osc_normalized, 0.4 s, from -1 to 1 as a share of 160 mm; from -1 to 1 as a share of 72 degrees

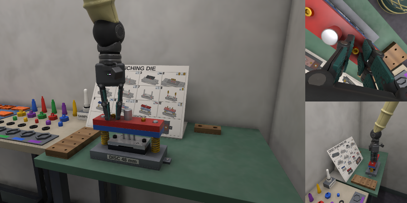R 561 -260 941, -2 0 -100, -22 97 1, 19. Base. Camera 21 -428 1114, 97 8 -24, 8 -100 0

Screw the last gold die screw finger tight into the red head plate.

[-0.001, -0.001, 0.007, 0.013, -0.005, 0.683, 0.67, 0.000, 0.000, 0.000]
